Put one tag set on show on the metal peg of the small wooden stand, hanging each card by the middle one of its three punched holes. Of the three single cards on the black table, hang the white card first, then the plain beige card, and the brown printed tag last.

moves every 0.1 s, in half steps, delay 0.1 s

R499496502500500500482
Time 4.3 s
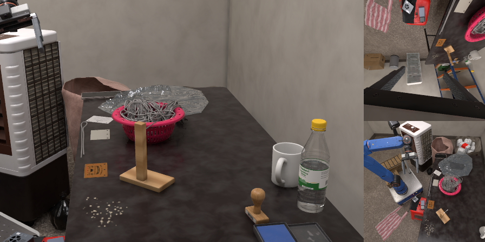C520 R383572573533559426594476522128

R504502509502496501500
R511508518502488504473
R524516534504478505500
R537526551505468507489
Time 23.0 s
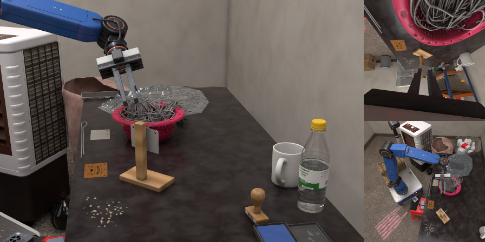C520 R463602562527555421596477517020

R428508546537548438500
R428512546536550440500
R429514544535550442500
R430518543537552443500
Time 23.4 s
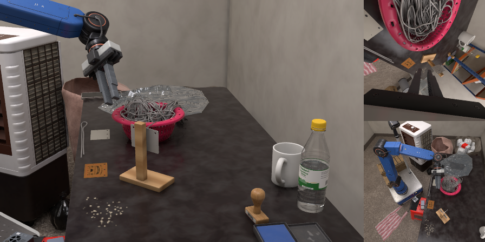C520 R446604573529562427569434471020

R432520542538554446500
R438522540537556447500
R443524539537558447500
R450526536536560449500
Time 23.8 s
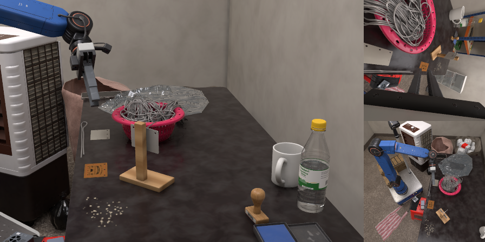C520 R433609582529568432519427434020

R457528531534562453500
R468532528533564454500
R476532526530566455500
R488534521529568457500
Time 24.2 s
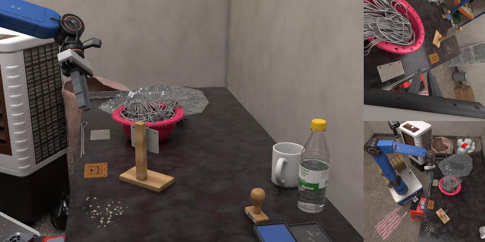C520 R424616589526574437462448424020

R500538516527570458500
R515540511525570461500
R526540508520568465500
R535538504516558472500
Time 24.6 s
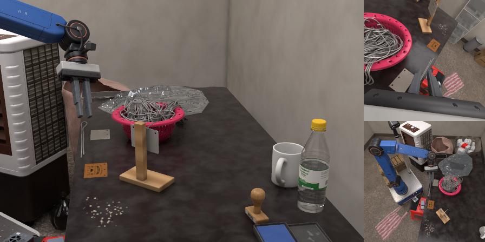C520 R424624592518578440416481449020

R538534501510546478500
R533526498505530487500
R526518499504516493500
R513508501502506497500
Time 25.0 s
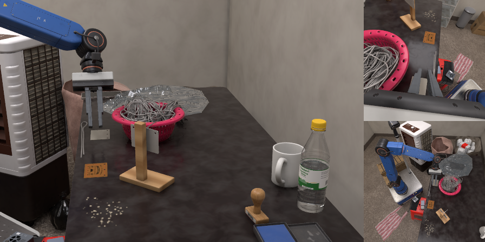C520 R431632592511580442402498479020

hold
R498496499500500500500
R498496499
R500498500
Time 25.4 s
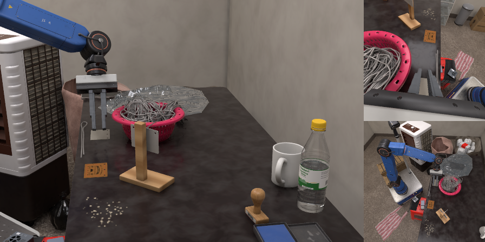C520 R433634592509581442401500484020

R499508502
R497518501
R498528499
R498532499
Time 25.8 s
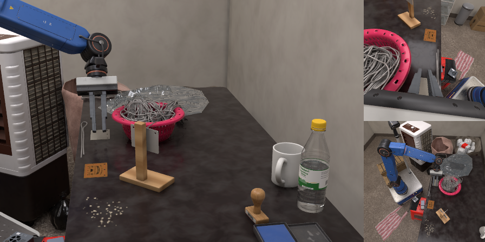C520 R433636592509581442401500484020

R497524501500498500500
R498512503
R497504505
R498500508
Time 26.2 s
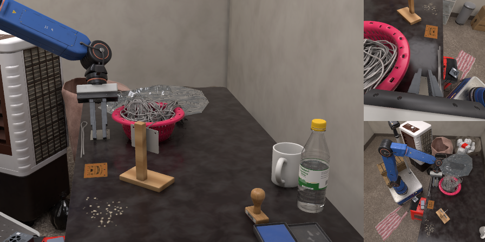C520 R433642592510581442401500483020

R496500516
R494500527
R492500534503498499500
R493500537503496499500
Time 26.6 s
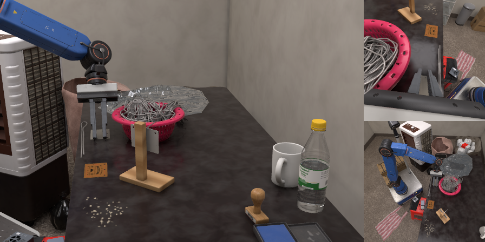C520 R433642595510580441402499483020

R492500539
R491500541502498501500
R491500541502498501500
R491500541500496500500
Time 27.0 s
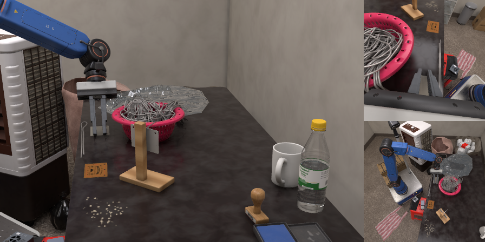C520 R432642602511581442402500481019

R490500542
R491500541503498499500
R490500542503498499500
R489500540500498500500
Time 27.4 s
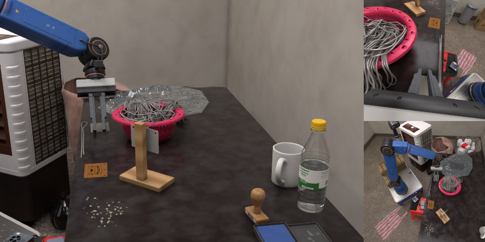C520 R430642611512581443402500478020

R487500539
R487500539
R488500541
R488500541
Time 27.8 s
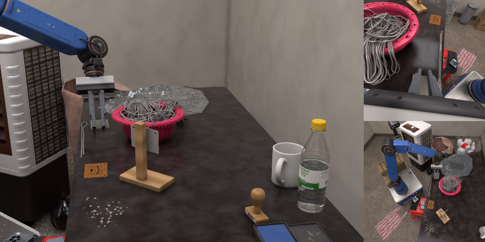C520 R428642619513580442403500477020

R486500540503502499500
R486500540
R489500540
R490500538502502501500
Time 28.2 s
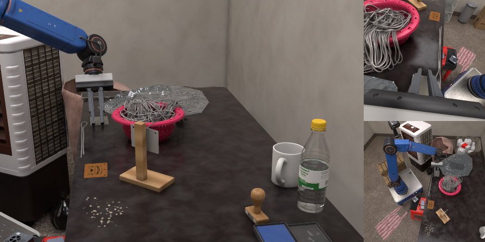C520 R425642628513580442402500478020

R488500537
R490500533
R492500523
R494500515503502499500
